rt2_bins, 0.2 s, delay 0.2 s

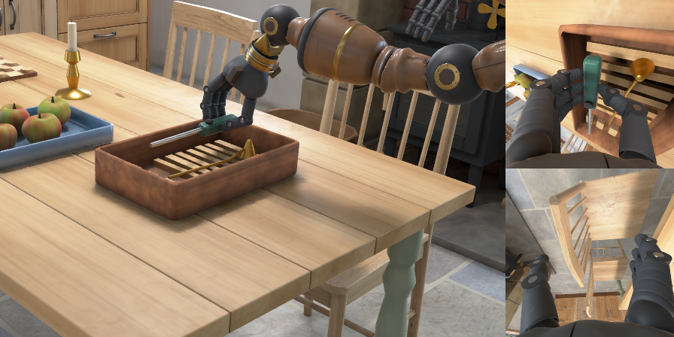R 734 -237 228, 20 0 -98, 0 100 0, 126, tips 0 -75 145, 23 74 147, 0 74 147, -23 74 147. L 829 384 93, 47 13 -87, -88 2 -47, 20, tips 0 21 145, 23 -18 146, 0 -17 146, -23 -16 146. Camera -191 1434 581, 61 -70 -37, -73 -68 7

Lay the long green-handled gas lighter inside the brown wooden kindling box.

0 128 128 128 128 128 128 0 128 128 128 128 128 128 128 128 128 128 128 128 128 128 118 128 128 128 244 128 128 128 128 128 128 128 128 128 128 128 128
